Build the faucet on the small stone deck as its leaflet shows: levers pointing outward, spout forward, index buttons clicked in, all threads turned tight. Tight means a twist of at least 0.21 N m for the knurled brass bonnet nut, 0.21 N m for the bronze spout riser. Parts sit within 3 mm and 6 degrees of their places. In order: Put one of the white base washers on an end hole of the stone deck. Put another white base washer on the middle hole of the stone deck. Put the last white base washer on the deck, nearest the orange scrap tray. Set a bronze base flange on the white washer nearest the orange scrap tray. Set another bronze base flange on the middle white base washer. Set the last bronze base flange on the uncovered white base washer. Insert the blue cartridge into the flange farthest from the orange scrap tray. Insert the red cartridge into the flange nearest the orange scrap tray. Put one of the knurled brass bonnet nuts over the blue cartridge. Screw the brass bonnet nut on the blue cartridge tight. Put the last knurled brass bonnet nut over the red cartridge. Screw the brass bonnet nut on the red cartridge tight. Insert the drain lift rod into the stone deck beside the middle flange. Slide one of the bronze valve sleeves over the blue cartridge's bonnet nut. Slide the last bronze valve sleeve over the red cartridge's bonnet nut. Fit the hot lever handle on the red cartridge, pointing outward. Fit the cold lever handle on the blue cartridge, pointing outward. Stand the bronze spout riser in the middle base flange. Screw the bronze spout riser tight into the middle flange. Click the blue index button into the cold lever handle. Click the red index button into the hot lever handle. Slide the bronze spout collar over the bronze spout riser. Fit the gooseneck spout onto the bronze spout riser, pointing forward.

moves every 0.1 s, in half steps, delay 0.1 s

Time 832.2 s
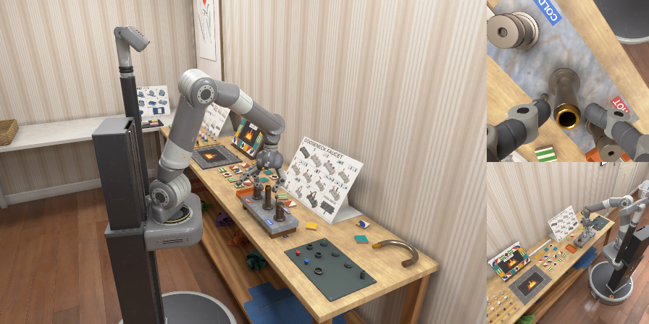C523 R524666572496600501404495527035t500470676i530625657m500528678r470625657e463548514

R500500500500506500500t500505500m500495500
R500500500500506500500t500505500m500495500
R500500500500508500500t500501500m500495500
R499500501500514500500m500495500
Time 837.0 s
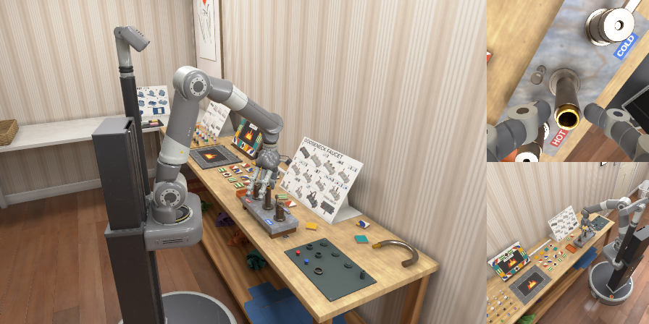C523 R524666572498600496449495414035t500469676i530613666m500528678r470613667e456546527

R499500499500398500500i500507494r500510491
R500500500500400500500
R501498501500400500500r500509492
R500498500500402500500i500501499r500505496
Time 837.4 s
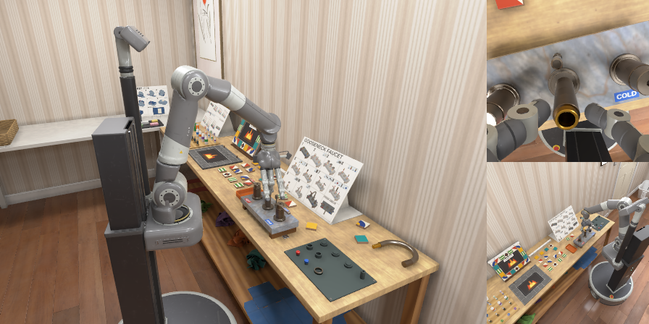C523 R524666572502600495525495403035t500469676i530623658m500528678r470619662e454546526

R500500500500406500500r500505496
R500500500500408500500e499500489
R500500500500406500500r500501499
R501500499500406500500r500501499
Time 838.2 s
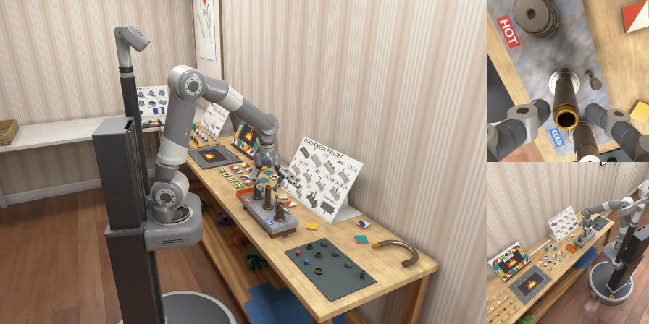C523 R525666572505600501599495514035t500470676i530624657m500528678r470623659e453545523

R499500501500410500500
R500500500500410500500
R500500500500410500500
R500500500500410500500
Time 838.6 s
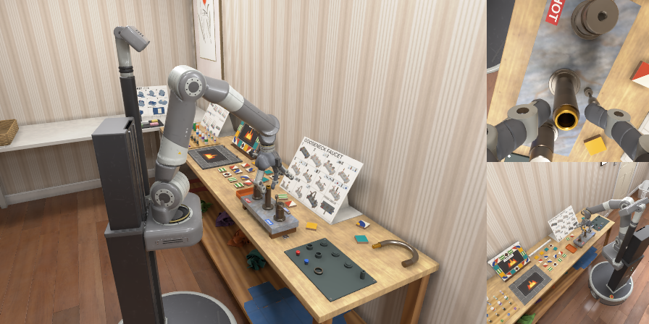C523 R524666572504600503567495574035t500470676i530624657m500528678r470623659e453545521

R500498500500408500500
R500500500500406500500
R499500499500406500500e520506483
R500500500499406501500
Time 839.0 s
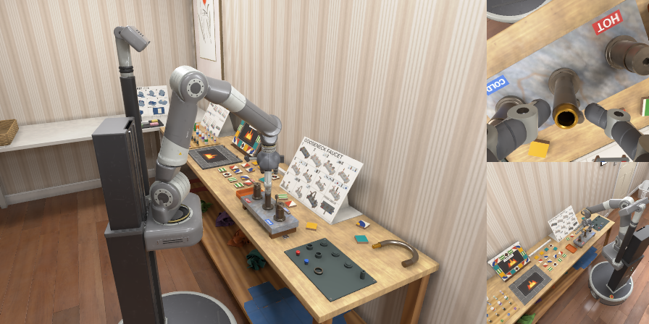C523 R524666572501600505502495600035t500470676i530624657m500528678r470623659e455546520

R501500499500406500500
R500500500500404500500
R499500499500400500500
R500500500500400500500
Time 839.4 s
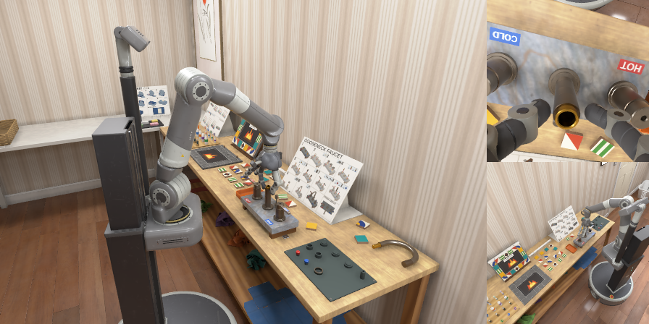C523 R524666572497600504434495575035t500470676i530624657m500528678r470623659e460547516

R500500500500412500500
R500500500500430500500
R500500500500460500500
hold
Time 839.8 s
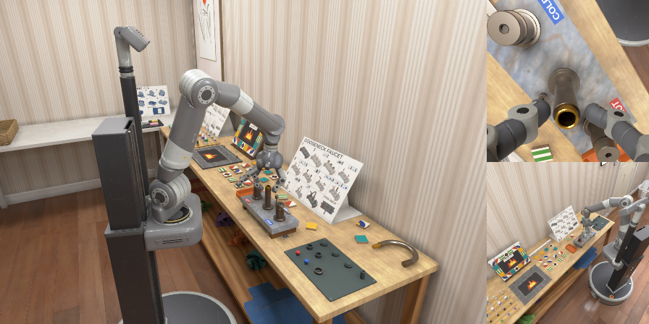C523 R524666572495600501402495518035t500470676i530624657m500528678r470623659e464549513

hold
R500500500500504500500t500504500m500497500r500502498
R500500500500506500500t500505500m500496500
R499500499500506500500t500505500m500496500
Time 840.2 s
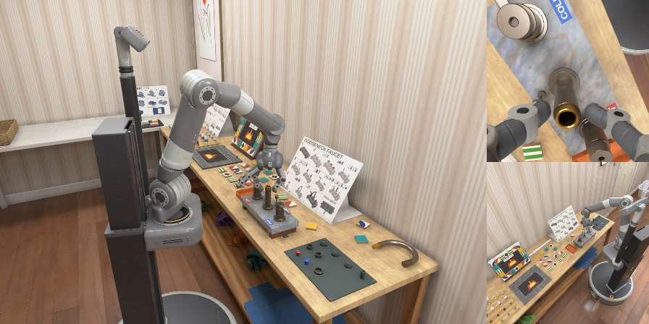C523 R524666572495600501401495513035t500470676i530624657m500528678r470623659e464549513

R499500499500506500500t500505500m500496500
R500500500500508500500t500501500m500496500
R500500500500514500500t500499500m500496501
R500500500500534500500m500496500
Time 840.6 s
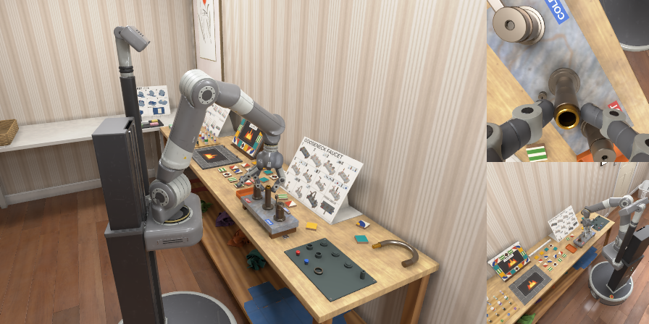C523 R524666572496600501402495518026t500474676i530624657m500523678r470622660e464549513

R500500500500558500500t500508498i500499501m500492497r500502498
R500500500500580500500t500520493i500494505m500476489r500499501
R500500500500594500500t500530487i500493506m500462479r500496504
R500498500500600500500t500530486i500492506m500460477r500493506
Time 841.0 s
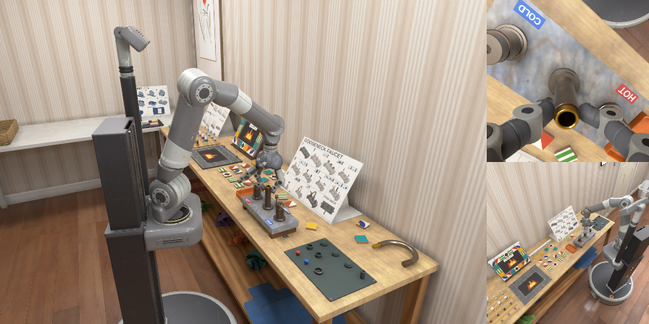C523 R524666572496600503418495557022t500475676i530623658m500520677r470621660e461548515

R500498500500598500500t500530486i500492506m500459477r500491507
R499498501500596500500i500492506r500492506
R499498501500594500500i500492505r500494504
R499498501500594500500i500492505r500496503
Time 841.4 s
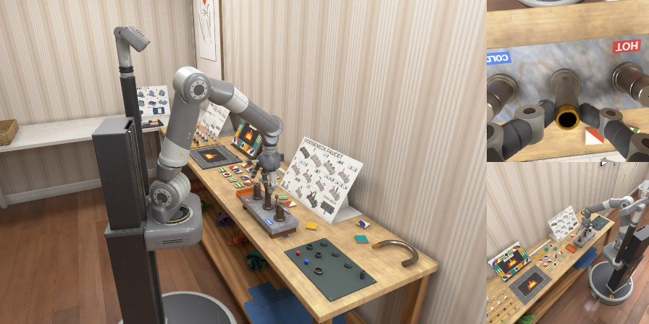C523 R524667572499600504480495598020t500476675i530613666m500520677r470612667e457546519

R501498501500592500500i500492505r500497502
R501498501500592500500i500492505r500496502
R501496501500590500500i500492505r500499501
R501496501501588499500i500492504r500498501
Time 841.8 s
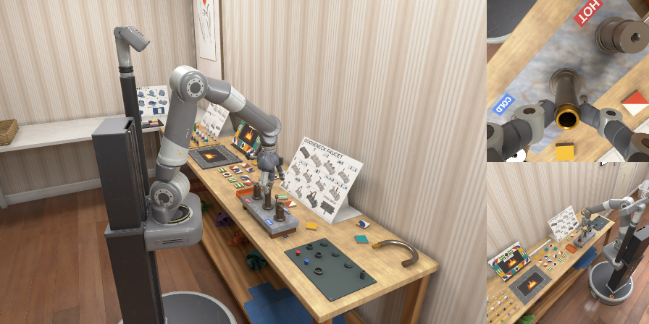C523 R524667572502600504549496587020t500476675i530604672m500520677r470607671e454546521

R501498501501590499500r500496502
R501498501500590500500r500498501
R501496501500588500500i500497501r500497501
R501498501500588500500r500497502
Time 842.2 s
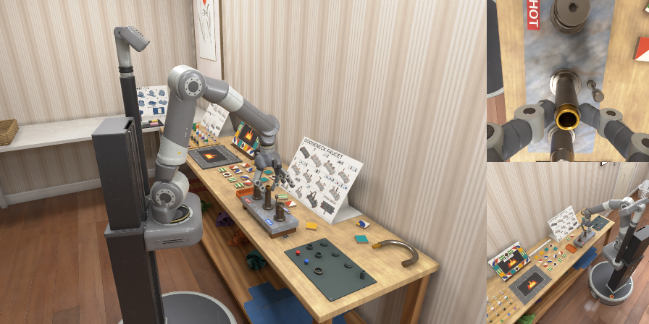C523 R524667572504600502593495535020t500476675i530596676m500520677r470603673e453545523

R501498501500590500500
R501496501500592500500r500496502
R501498501499594499500r500499500
R503498500499592499500
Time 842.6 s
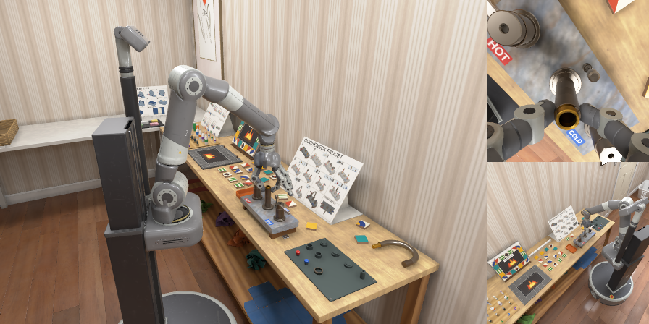C523 R524667572504600499594496467020t500476675i530594676m500520677r470601674e453546524

R503496500500592500500r500499500
R503496500500596500500r500497501
R503498500500596500500e508502500
R501496499500588500500r500496501
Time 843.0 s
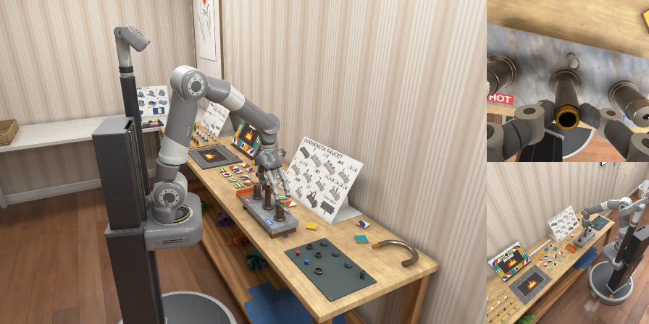C523 R524667572502600496548495413020t500476675i530594676m500520677r470598675e454546525

R501496499500576500500
R501498499499560499500
R501498499500542500500
R501496499500522500500
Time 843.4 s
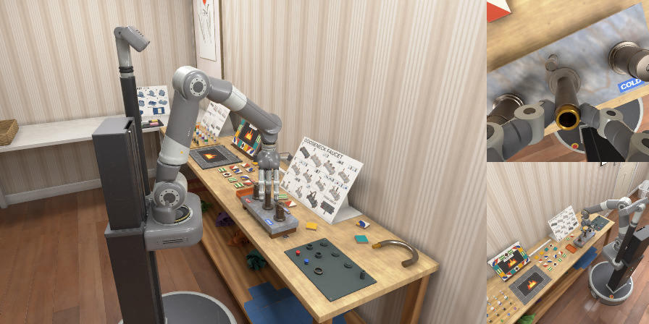C523 R524667572500600495492495400020t500477675i530594676m500520677r470594676e456546526

hold
hold
R501498499500512500500
R501498499500528500500
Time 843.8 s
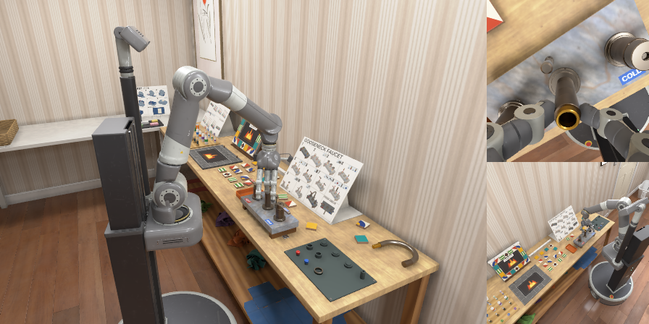C523 R524667572499600495482495402020t500477675i530594676m500520677r470594676e456546526

R501496499500532500500
R501496499500530500500
R501498499500520500500
hold
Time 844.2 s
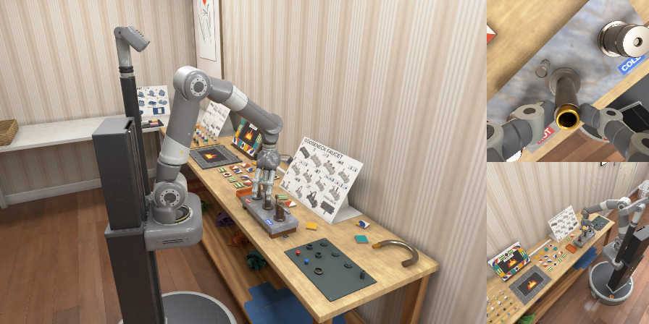C523 R524667572498600496462495408020t500477675i530594676m500520677r470594676e456547526

hold
Rt500523491m500468485
Rt500508497m500488496
Rt500499500m500501500
Rt500498500m500502500
Rt500497500m500503500
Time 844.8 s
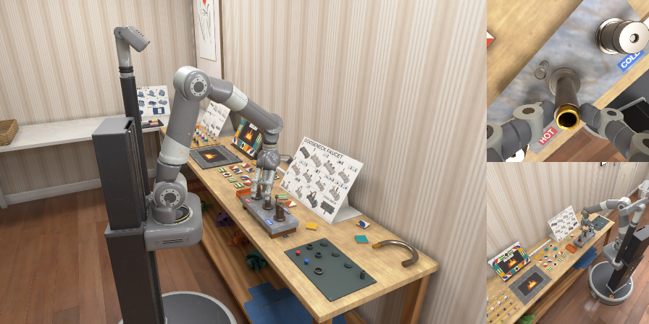C523 R524667572498600496459495409024t500475676i530594676m500522678r470594676e456547526

Rt500496500m500503500
Rt500495500i500514493m500505500r500514493
Ri500517491r500517491
Rt500498500i500517490r500521488
Ri500516489m500502500r500515490
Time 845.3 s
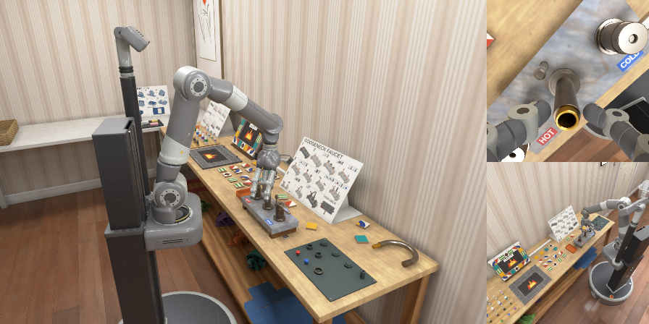C523 R524667571498600496459495409034t500469676i530607670m500527678r470607669e456547526

Ri500514490r500512491
R500498500i500511492r500509493
R500496500i500506495
R500482500
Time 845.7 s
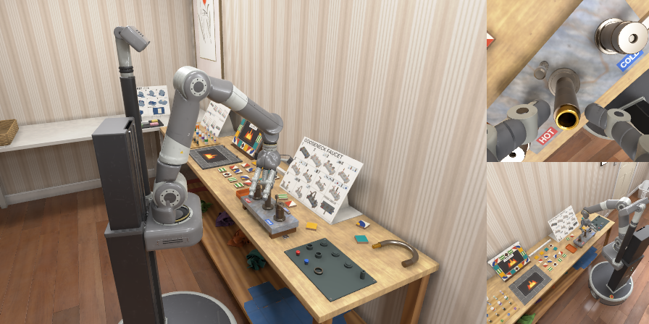C523 R524666572498600496459495409036t500469676i530623658m500528678r470623658e456547526

R500466500
R499462499i500502498
R500466500
R500480500
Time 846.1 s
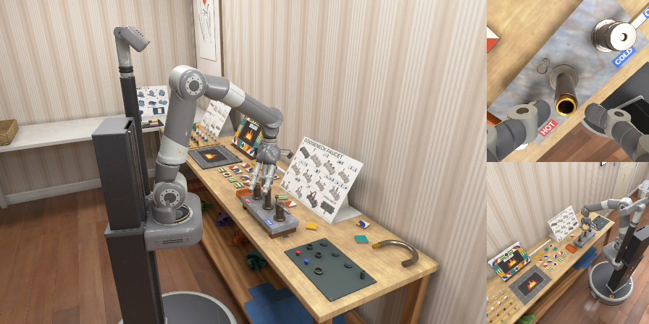C523 R524660571498600496459495409036t500469676i530623659m500528678r470624657e453546526

hold
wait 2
Rt500491503m500509503
Rt500471507m500529506
Rt500451504m500549503
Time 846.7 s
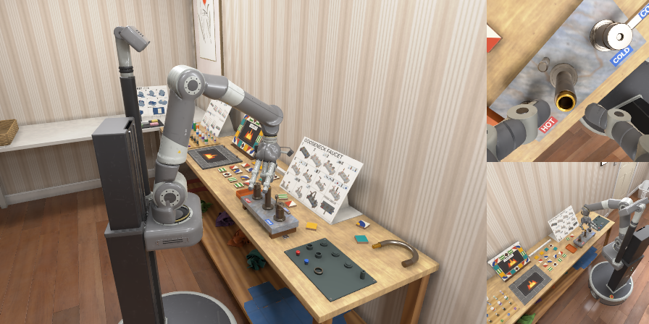C523 R524658571498600496459495409038t500468676i530623659m500530678r470624657e452545526

Rt500448498m500551497
Rt500462494m500536494
Rt500478494
hold
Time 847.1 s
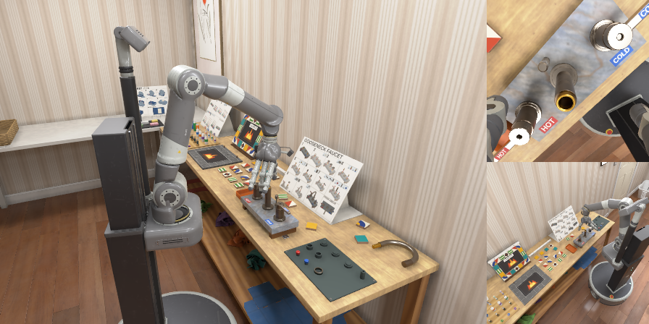C523 R524658572498600496459495409144t500417680i530623659m500584680r470624657e452545525

hold
R511496473501498499500t500502499i500502498m500496500
R521492444t500511499m500488500
R528488425501496499500m500488500
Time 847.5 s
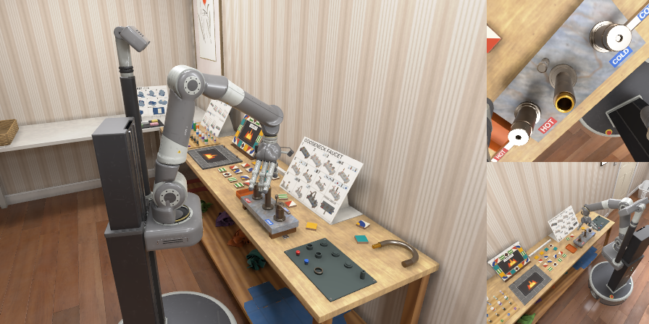C523 R525658569498600496460496409152t500409677i530623659m500589678r470624657e451545525

R529490421t500510499m500489500
R529492421500496500500t500508499m500489499
R529492421501496501500t500507500m500489500
R530494419500496500500t500507500m500489500
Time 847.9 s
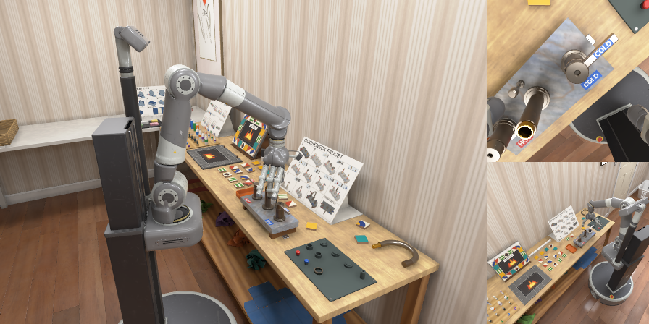C523 R531656552499600497462497407129t500422676i530622659m500574678r470624657e449545522

R530496419500496500500t500507500m500488500
R530498419501496499500t500507500m500488500
R530502419t500508500m500488500
R529510421500498500500t500508500m500488500
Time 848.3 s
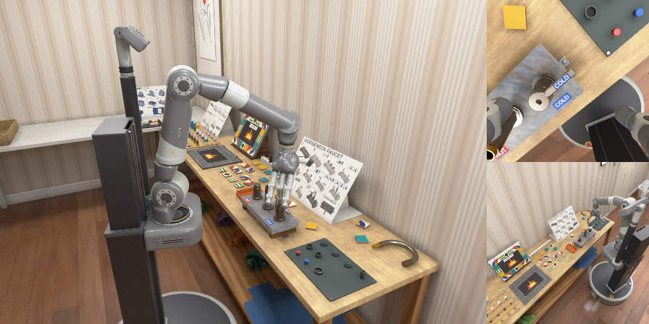C523 R538655534499600498465498406106t500430676i530622659m500559678r470624657e450545519

R529518424500496500500t500509500m500488496
R528530428t500509500m500488491
R527542432500496497500t500510499m500487484
R524554438t500510500m500488486e540514474
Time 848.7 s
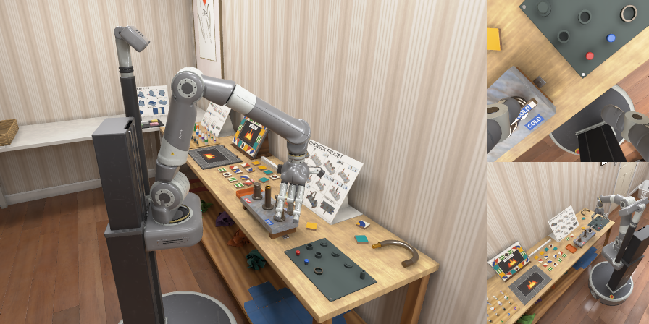C523 R544659517499600499467499405082t500438676i530622659m500544674r470624657e456546516

R520560445500498500500t500510500m500489491
R517564448500498500500t500511494m500490496
R518568454t500512490m500494499
R516570455500498497500t500512485m500495499
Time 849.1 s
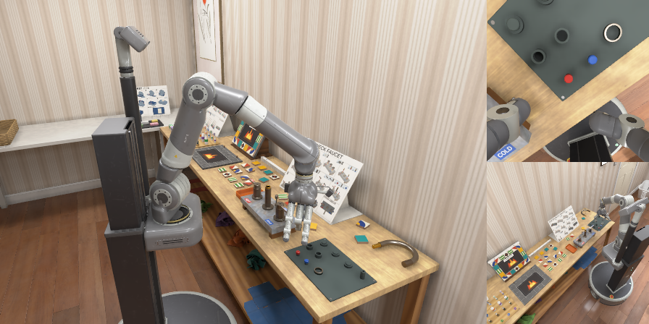C523 R549672505499600500470499405056t500450675i530622659m500529660r470624657e467550510

R516568455t500513486m500497500
R514560458501498499500t500510490
R511548467t500508495
R506526481t500506499
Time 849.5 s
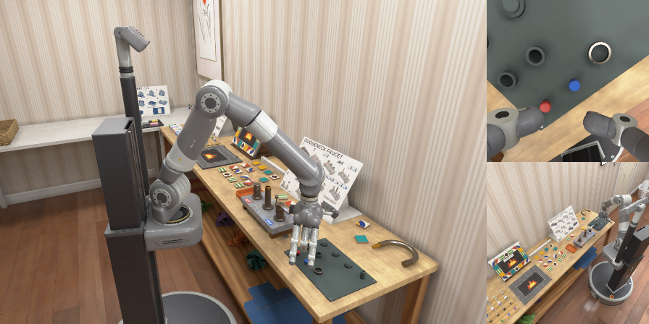C523 R553687495499600500471500404035t500466659i530622659m500525660r470624657e477556505

R503508494t500505501
R500500500499500499500t500504501i500504497
hold
R500500500i500502498
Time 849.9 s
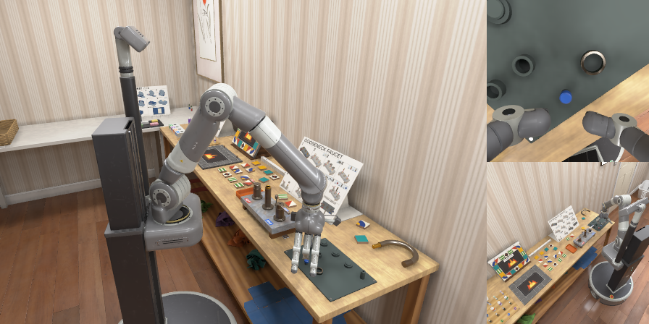C523 R554690492500600500472500404029t500472658i530623659m500524660r470624657e480557504

R500510500
R500522500
R500536500
R499544501
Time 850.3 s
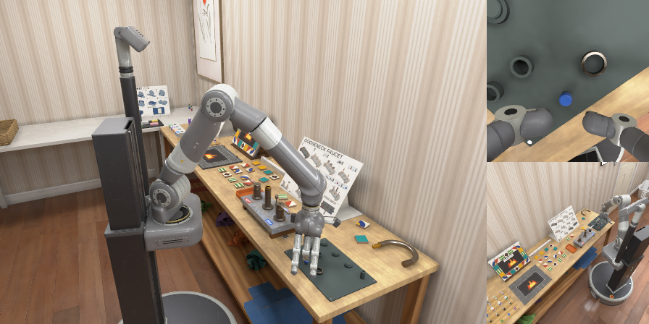C523 R554693492500600500472500404028t500473658i530625657m500524660r470624657e481558503

R500540500
R500528500
R499512501
hold
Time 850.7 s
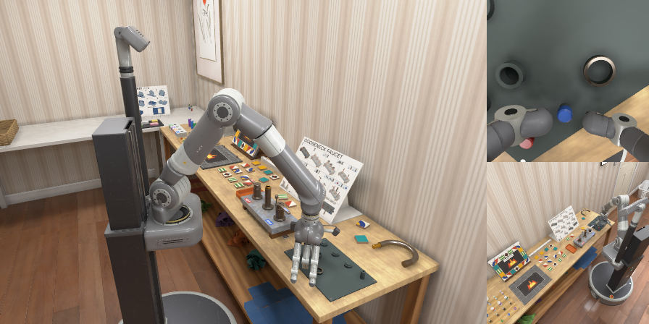C523 R554701492500600500472500404028t500473658i530625657m500524660r470624657e486561502

hold
R500500500
Rt500504500m500496500
Rm500495500
Rt500504500m500495500
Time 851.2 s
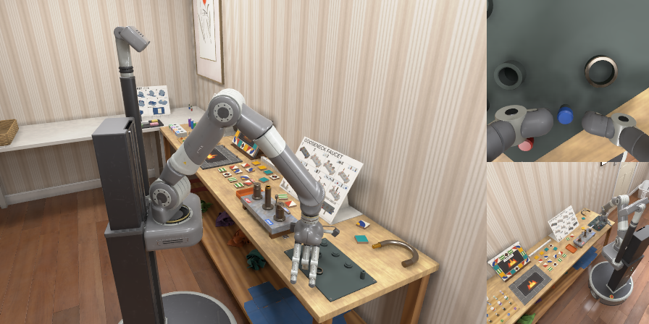C523 R554702492500600500472500404025t500475658i530625657m500523660r470624657e486561503

Rt500504500m500495500
Rm500495500
Rt500503500m500495500
Rt500504500m500495500
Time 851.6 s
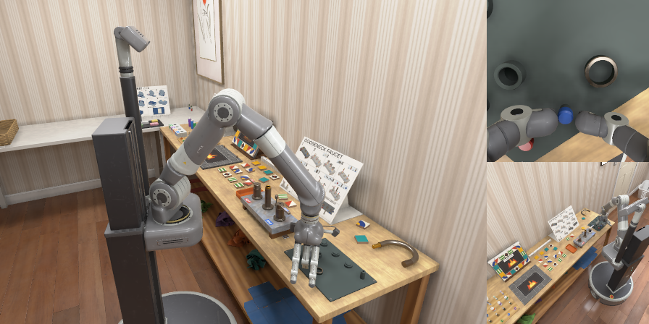C523 R554702492500600500472500404015t500479658i530625657m500517660r470624657e486561503

Rt500504500m500495500
Rt500504500m500495500
Rt500500499m500499499
Rt500502498i500496503m500496497r500498502
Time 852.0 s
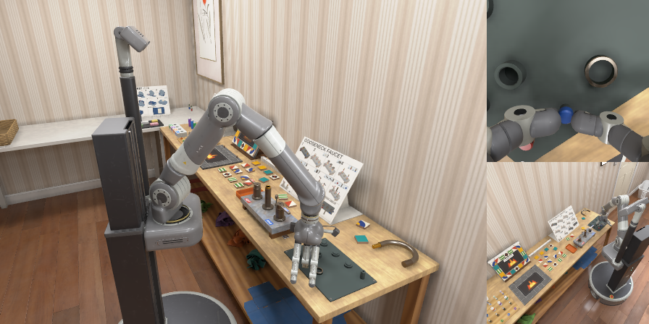C523 R554701492500600500472500404009t500481659i530625657m500513661r470624657e486561503

Ri500493506m500495497r500494505
R500500500t500503498i500493506m500495498r500491507
R500494500i500492506r500491507
R500484500i500492506r500492506
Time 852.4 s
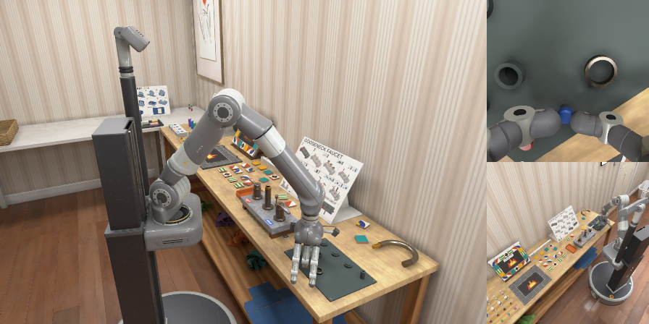C523 R554701492500600500472500404008t500481658i530618662m500513660r470617663e486561503

R499468504i500492506r500492505
R496456510i500492505r500492505
R491438524i500492505r500493504
R486422539i500494504r500493504e447466519
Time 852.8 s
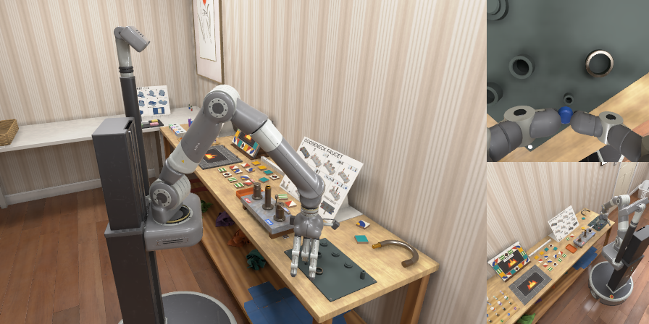C523 R553693494500600500472500404008t500481658i530608669m500513660r470608669e482558504

R484416547i500493504r500493504
R482418549500502500500
R483426557i500498501
R478434566i500498501
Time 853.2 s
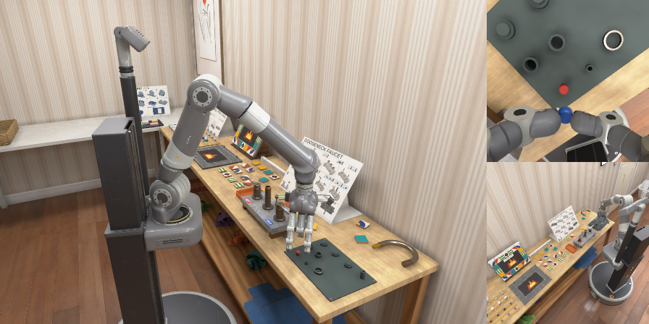C523 R550675505501600500471500404008t500481658i530601673m500513660r470601673e469551510

R474454576500502503500
R470472586
R470488592
R468496592501502501500
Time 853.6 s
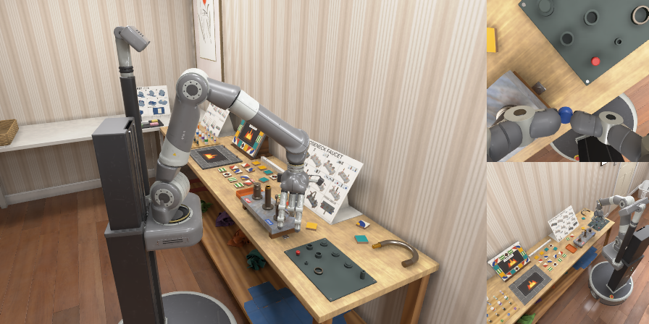C523 R544666523500600500470500405008t500481658i530600674m500513660r470600674e459547516

R469500593
R470500589
R474500573500502500500
R481500553
